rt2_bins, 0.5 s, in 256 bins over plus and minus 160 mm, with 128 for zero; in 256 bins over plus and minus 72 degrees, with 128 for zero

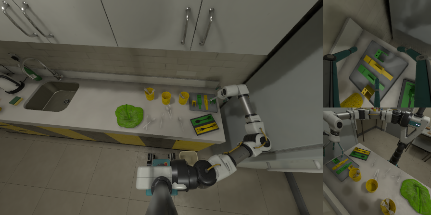R 659 -543 131, 43 -17 -89, -90 4 -44, 141, tips 0 -76 200, 67 39 200, -67 39 200. Base. Camera 62 -12 1005, 48 0 -87, 0 -100 -1

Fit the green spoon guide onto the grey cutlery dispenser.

0 144 120 99 138 136 129 110 128 143 128 116 121 128 140 121 128 128 128 128
